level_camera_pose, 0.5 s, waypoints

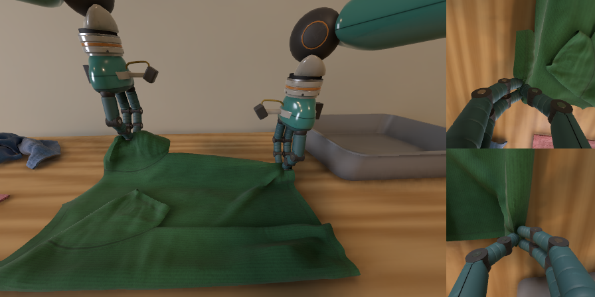R 143 189 313, 0 100 5, -6 -5 100, 0, tips 0 -10 146, 12 4 146, -12 3 148. L -209 124 330, -1 100 5, 5 5 -100, 0, tips 0 7 146, 12 -5 146, -12 -5 147. Base. Head -3 27. Camera 247, 0 45 89, 100 0 0
R536547328500600505494495600000t500500500i500500500m500500500 L448531333499600505505505400000t500500500i500500500m500500500 B500500500 E500500

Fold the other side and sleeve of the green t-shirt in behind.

R536547321500600508494492599000t500514493i500492495m500487494 L449528314499600507505507400000t500485493i500509496m500512494
